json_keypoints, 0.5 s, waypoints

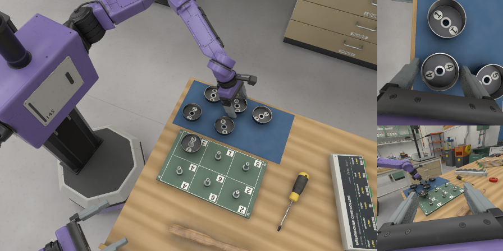R 526 -232 234, 47 88 -7, 88 -47 3, 94. L 618 344 24, 42 0 -91, 0 -100 0, 84. Camera 745 -230 996, -22 38 -90, 87 50 -1
{"right": {"points": [469.0, -337.2, 242.5, 475.5, -204.9, 232.4, 575.9, -258.7, 235.9]}, "left": {"points": [567.1, 343.6, 132.5, 618.0, 291.7, 23.8, 617.6, 396.0, 23.8]}}

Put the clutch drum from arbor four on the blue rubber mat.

{"right": {"points": [468.8, -337.1, 242.7, 475.3, -204.8, 232.6, 575.7, -258.6, 236.1]}, "left": {"points": [560.9, 343.7, 196.7, 611.9, 286.9, 88.0, 611.4, 400.9, 88.0]}}
